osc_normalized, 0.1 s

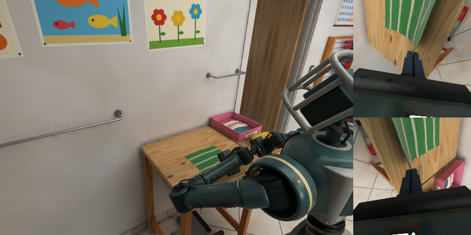R 385 -133 116, 64 -3 -76, 76 0 64, 2. L 391 94 113, 65 -1 -76, -76 1 -65, 2. Base. Camera -155 694 762, 76 -49 -43, -54 -84 1

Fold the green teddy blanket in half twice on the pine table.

[0.051, -0.004, 0.046, -0.001, 0.071, 0.000, 0.99, 0.056, -0.004, 0.041, -0.001, 0.071, 0.000, 1.00, 0.000, 0.000, 0.000]
